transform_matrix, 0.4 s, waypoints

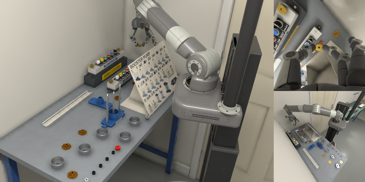R 435 -609 1068, -4 0 -100, -94 -32 4, 19, tips 0 -23 175, 30 95 176, 0 19 178, -30 98 176. Base. Camera 138 1292 1903, 13 -84 -53, -98 -19 6
matrix: 0.325 -0.945 -0.040 0.435 -0.946 -0.325 -0.005 -0.609 -0.009 0.039 -0.999 1.068; gripper: 0.019; thumb: 0.000 -0.023 0.175; index: 0.030 0.095 0.176; middle: 0.000 0.019 0.178; ring: -0.030 0.098 0.176
base: 0.000 0.000 0.000

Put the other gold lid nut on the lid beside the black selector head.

matrix: 0.405 -0.914 -0.033 0.450 -0.914 -0.404 -0.020 -0.617 0.005 0.038 -0.999 0.978; gripper: 0.004; thumb: 0.000 -0.015 0.173; index: 0.030 0.096 0.176; middle: 0.000 0.006 0.173; ring: -0.030 0.097 0.176
